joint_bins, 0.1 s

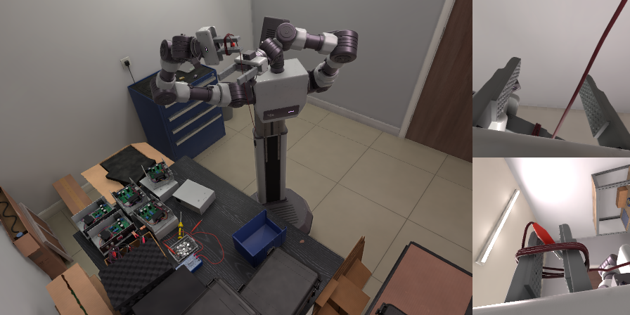R joints 144 66 -79 97 -35 26 35, 448 -223 1722, 59 79 17, 10 14 -98, 21. L joints 137 1 -73 95 -51 -28 143, 442 -270 1610, 64 -77 0, 76 64 10, 75. Torso joints 820. Camera 1339 -362 2102, -73 7 -68, 18 98 -9

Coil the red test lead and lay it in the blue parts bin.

128 128 128 128 128 128 128 53 128 128 128 127 128 128 128 183 128
